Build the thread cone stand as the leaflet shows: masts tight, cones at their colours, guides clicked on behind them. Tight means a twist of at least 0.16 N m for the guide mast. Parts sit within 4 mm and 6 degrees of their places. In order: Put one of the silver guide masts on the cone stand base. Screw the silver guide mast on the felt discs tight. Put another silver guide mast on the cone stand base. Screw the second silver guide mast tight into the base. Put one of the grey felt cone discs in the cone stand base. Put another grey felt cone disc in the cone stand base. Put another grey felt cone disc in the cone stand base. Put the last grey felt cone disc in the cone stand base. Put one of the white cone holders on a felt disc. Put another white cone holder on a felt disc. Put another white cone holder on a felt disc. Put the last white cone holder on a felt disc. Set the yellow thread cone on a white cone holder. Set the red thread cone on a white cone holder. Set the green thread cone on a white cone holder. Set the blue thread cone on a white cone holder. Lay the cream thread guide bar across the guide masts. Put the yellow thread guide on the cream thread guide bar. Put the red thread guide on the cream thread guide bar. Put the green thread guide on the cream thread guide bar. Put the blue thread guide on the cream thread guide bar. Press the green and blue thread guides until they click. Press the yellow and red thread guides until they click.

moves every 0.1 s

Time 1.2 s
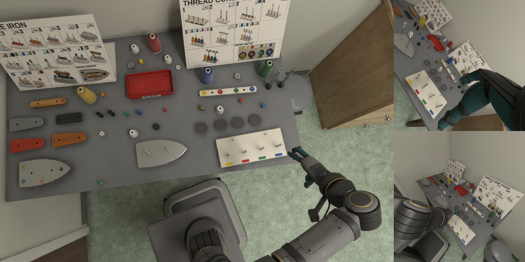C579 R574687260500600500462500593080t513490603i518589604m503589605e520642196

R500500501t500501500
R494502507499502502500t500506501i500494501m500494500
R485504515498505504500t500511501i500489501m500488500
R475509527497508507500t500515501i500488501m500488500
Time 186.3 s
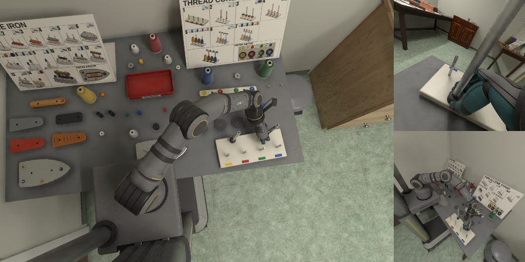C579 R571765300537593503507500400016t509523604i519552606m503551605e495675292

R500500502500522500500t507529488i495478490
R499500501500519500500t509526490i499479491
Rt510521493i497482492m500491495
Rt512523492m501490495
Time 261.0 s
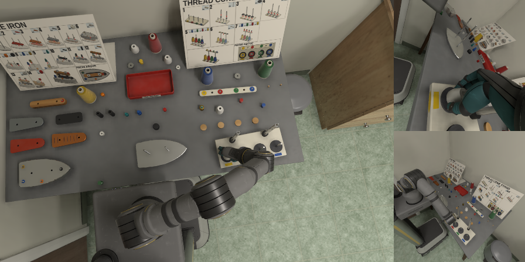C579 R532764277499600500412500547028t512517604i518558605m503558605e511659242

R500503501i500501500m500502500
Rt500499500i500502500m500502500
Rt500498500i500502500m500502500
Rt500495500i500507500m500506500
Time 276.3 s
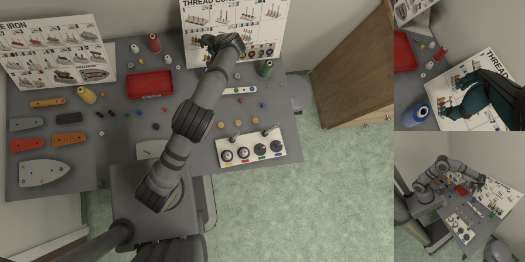C579 R507728373500600499446501584051t512507604i518571606m503572605e497651286

R430506527
R431512524
R432520522
R437531518e475513519
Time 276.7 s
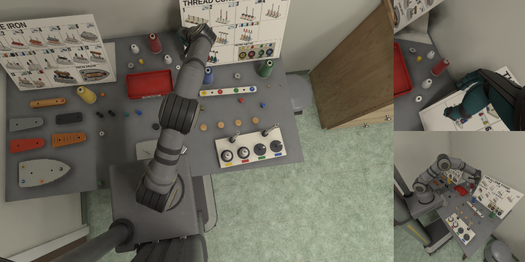C579 R485732381500600499445501584051t512507604i518571606m503572605e489653291

R443541515
R455551510
R467556507501499500500
R480555504
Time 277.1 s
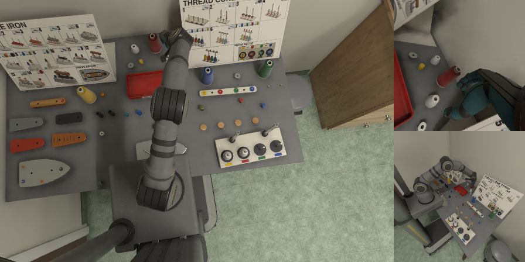C579 R469746385500600499445501584051t512507604i518571606m503572605e483660298

R490548502
R496533501
R499519500
hold
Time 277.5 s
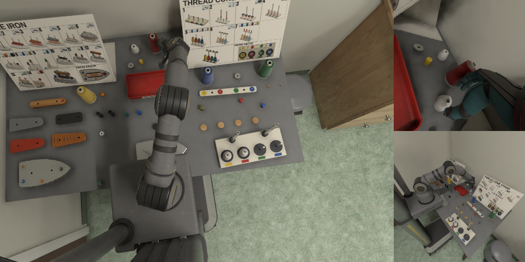C579 R466759386500600500445500583051t512507604i518571606m503572605e484667302

hold
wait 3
R501499499
hold
hold
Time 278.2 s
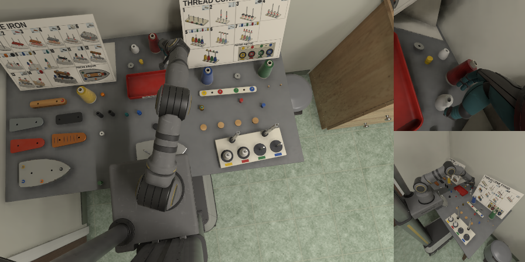C579 R466760386500600500445500583051t512507604i518571606m503572605e485667302

R500499499
hold
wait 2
R500505499
R501510499
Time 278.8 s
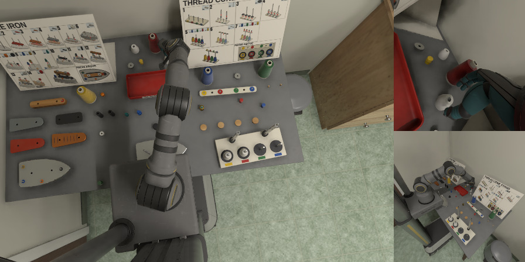C579 R466760385500600500445500583051t512507604i518571606m503572605e485667302

R501518498
R501521498
R501522498
R501519499
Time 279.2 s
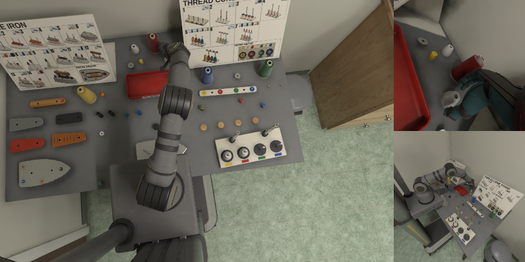C579 R467766385500600500445500583051t512507604i518571606m503572605e486671303

R501514499
R500510500t500503500i500498500m500497500
R500506500t500509500i500492500m500492500
R500504500t500512500i500489500m500488500
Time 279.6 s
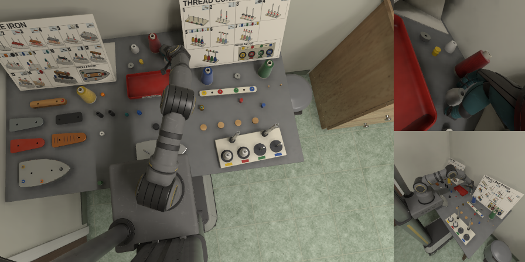C579 R467770385500600500445500583046t512510605i518569606m503569605e487673304

Rt500512500i500488500m500488500
hold
Rt501503499i500497499m500499499
Rt501510498i500494498m500499499
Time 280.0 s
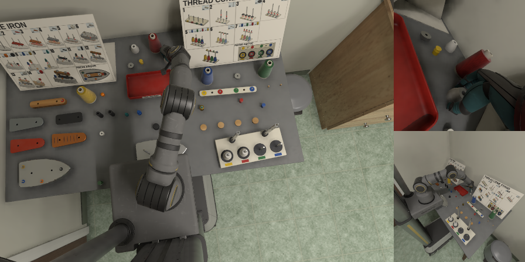C579 R467770385500600500445500583029t512518605i518560606m503559606e487674304

Rt501516496i500491497m501497498
Rt501515496
R500492499t501516496i499488498m500494499
R501479499m500494499
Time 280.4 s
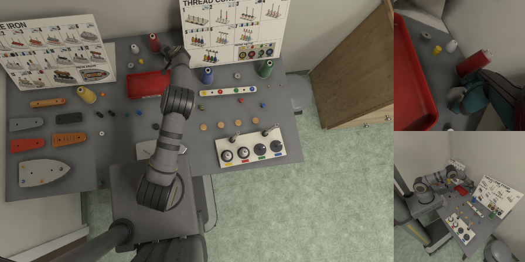C579 R467770385500600500445500583027t512520604i518560605m504560605e487674304

R505463495
R512451488500499500500t502515496i499488497
R522448478
R531452468499498500500
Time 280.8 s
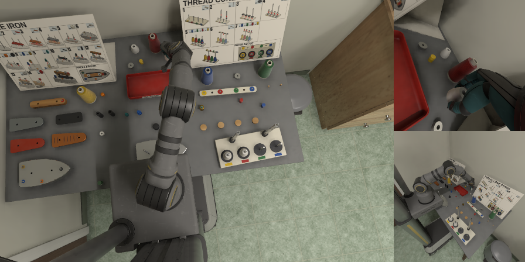C579 R470757382500600501444500583027t512519604i518559606m503559605e488663299

R538461460499498500500e517460465
R543469455499497500500e519465463
R546477452e519470463
R548483450499497500500e519475463
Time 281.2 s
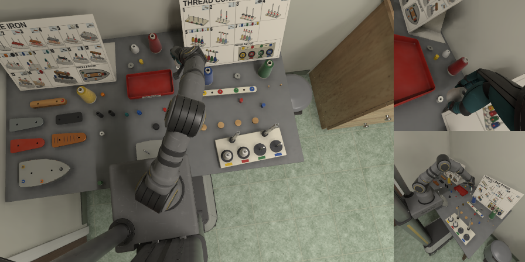C579 R483746369500600500442500582027t512519604i518559606m503559605e494651287

R548488449e518479464
R549491449499498501500e516483466
R549493449500498501500
R549495449
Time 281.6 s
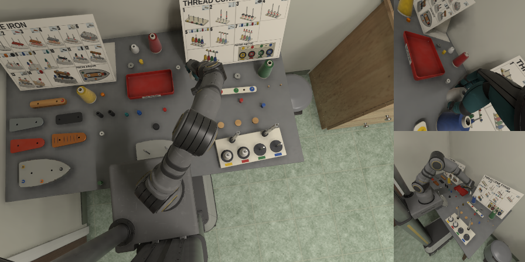C579 R498742353500600500441500580027t512519604i518559606m503559605e500645276

R549496449500498500500
R549497449499498500500
R549498449499498500500
R549499449499498500500
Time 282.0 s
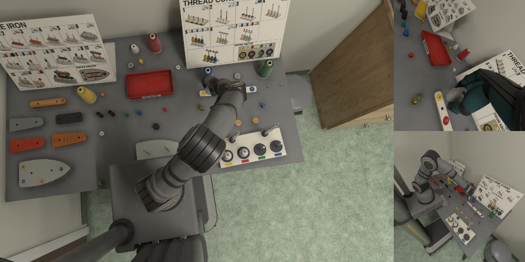C579 R514741337500600501439500579027t512519604i517559606m503559605e504642267

R549500449
R549501449499498500500
R549501449
R549501449499498500500
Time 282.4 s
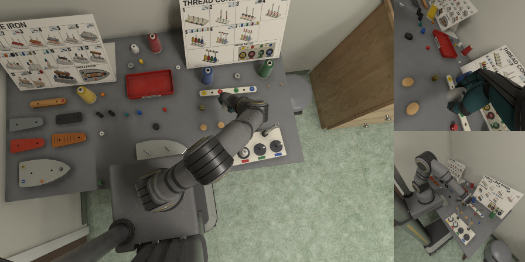C579 R530741320500600500437500578027t513519604i517559605m503559605e508642261

R549501449500498500500
R549501450500498500500
R549501450500498500500
R549502450499498500500
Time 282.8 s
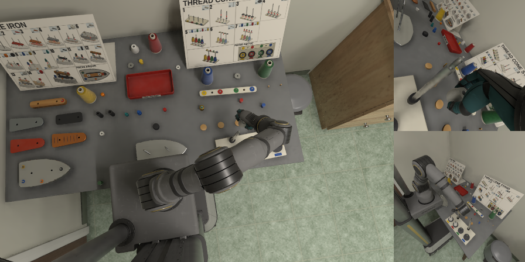C579 R546742304500600501436499577027t513519604i517559605m503559605e513645256

R547503451499497500500
R545505453
R538508461500498500500
R529514470
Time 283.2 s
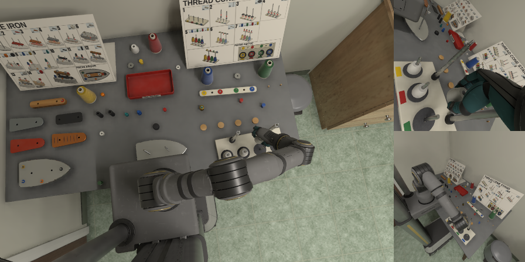C579 R561743289500600500434500575027t513519604i517559605m503559605e521651252

R518515481
R509511490
R503505497
hold
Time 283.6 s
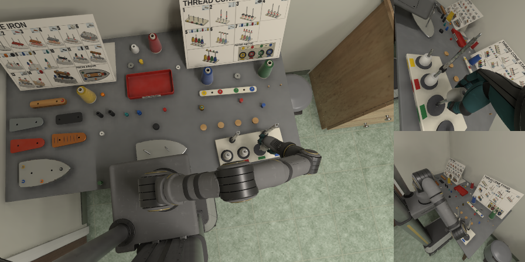C579 R566747284499600500433499575027t513519604i517559605m503559605e524655251

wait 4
R499500502
hold
hold
hold
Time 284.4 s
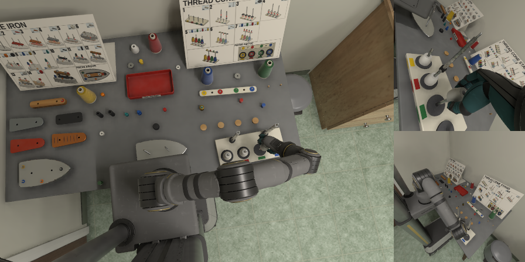C579 R566747285500600500433500575027t513519604i517559605m503559605e524655251

R499502500
R499504500
R499506500
R500507500
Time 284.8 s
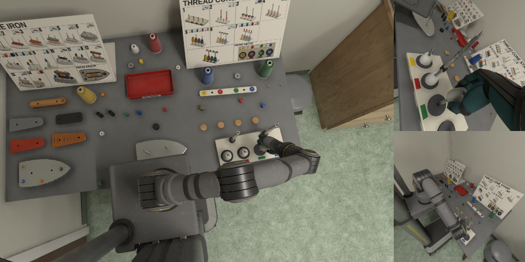C579 R566748285500600500433500575027t513519604i517559605m503559605e524655251

R500507500
R500506501
hold
hold
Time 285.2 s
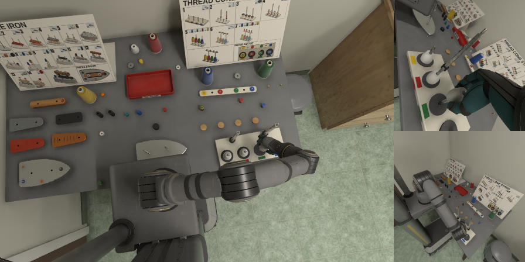C579 R566750285500600500433500575027t513519604i517559605m503559605e525657251

hold
R499506500
R499514500
R499523501
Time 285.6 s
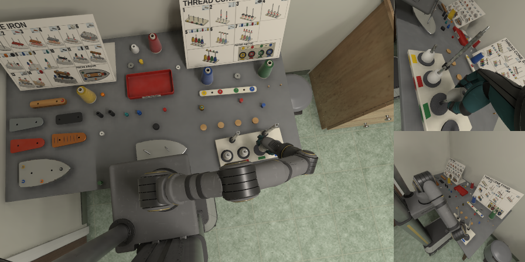C579 R566753284500600500433500575027t513519604i517559605m503559605e526657251

R500528501
R500528501
R500524501
R499519501
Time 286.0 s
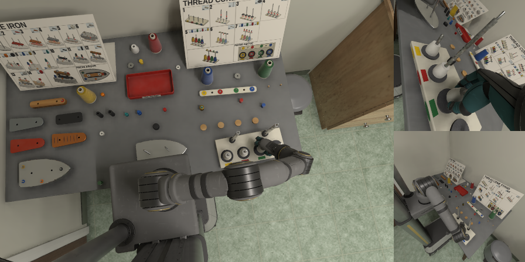C579 R566761285499600500433499575027t513519604i517559605m503559605e529663252

R499513501t501512497i500492498m500496499
R500509501t500504500i500497500m500499500
Rt500499500i500501500m500501500
R500503500t500499500i500501500m500502500
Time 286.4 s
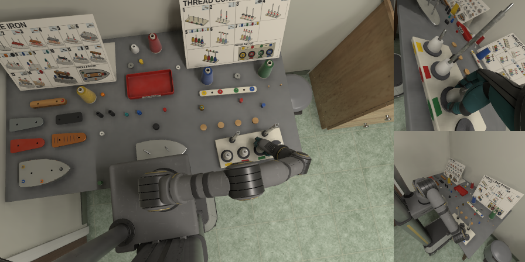C579 R566764285500600500433500575030t512517605i518560606m503560605e530665252

R499501500t500499500i500502500m500502500
Rt500498500i500502500m500503500
Rt500495500i500506500m500505500
Rt500493500i500507500m500507500
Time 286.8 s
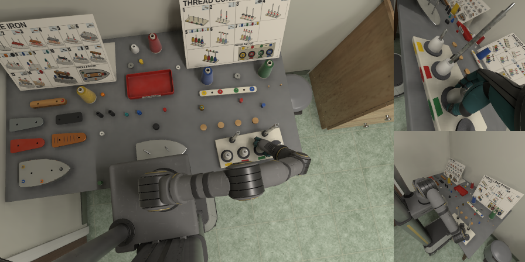C579 R566765284500600500433500575037t512514605i518564606m503564605e530665252

hold
hold
R500485501
R500469501t501498500i500502500m501502500
